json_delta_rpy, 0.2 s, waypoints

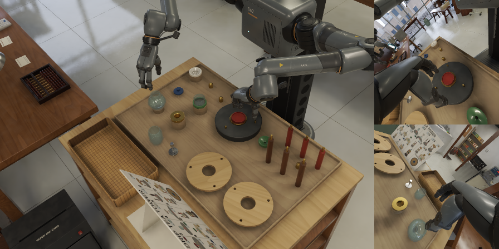R 646 -51 223, 0 0 -100, 87 50 0, 70, tips 17 3 124, 28 90 125, 6 90 125, -13 40 67. L 436 252 152, -1 0 -100, 1 100 0, 71, tips 17 -3 124, 28 -90 125, 6 -90 124, -13 -40 66. Base. Camera 1092 943 1173, -33 -57 -75, -81 58 -9

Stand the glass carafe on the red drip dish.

{"right": {"position": {"x": 25.6, "y": 28.6, "z": -29.2}, "rotation": {"roll": 0.1, "pitch": -0.7, "yaw": 0.0}, "grip": 0.74, "thumb": {"thumb_x": 0.1, "thumb_y": -0.2, "thumb_z": 0.0}, "index": {"index_x": -0.1, "index_y": 0.2, "index_z": 0.0}, "middle": {"middle_x": 0.0, "middle_y": 0.2, "middle_z": 0.0}, "ring": {"ring_x": 0.0, "ring_y": 0.2, "ring_z": 0.6}}, "left": {"position": {"x": 4.0, "y": 41.8, "z": 27.8}, "rotation": {"roll": 0.2, "pitch": 0.1, "yaw": 0.0}, "thumb": {"thumb_x": -0.4, "thumb_y": 0.0, "thumb_z": 0.0}, "index": {"index_x": 0.2, "index_y": 0.5, "index_z": 0.2}, "middle": {"middle_x": 0.0, "middle_y": -0.1, "middle_z": -0.1}, "ring": {"ring_x": -0.1, "ring_y": 0.0, "ring_z": 0.1}}, "base": {"forward": 0.1, "left": 0.0, "turn_left": 0.0}}
